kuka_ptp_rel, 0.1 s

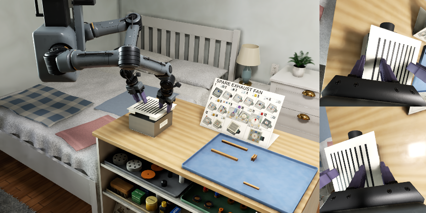R joints 101 17 -124 82 -39 24 -68, 551 -21 147, -3 38 -92, 78 -57 -26, 43. L joints 103 12 -120 120 -70 -22 73, 417 77 145, 38 7 -92, 78 -56 28, 44. Torso joints 491. Base. Camera 444 -1761 1004, 4 90 -44, 100 -4 2

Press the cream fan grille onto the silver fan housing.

R: PTP_REL {A1 -0.24, A2 -0.21, A3 0.02, A4 -0.07, A5 0.11, A6 -0.22, A7 0.11}
R: GRIP(42.3)
L: PTP_REL {A1 -0.05, A2 -0.01, A3 -0.37, A4 0.32, A5 0.19, A6 -0.34, A7 0.27}
L: GRIP(42.7)
SET_torso({t1 -1.4})
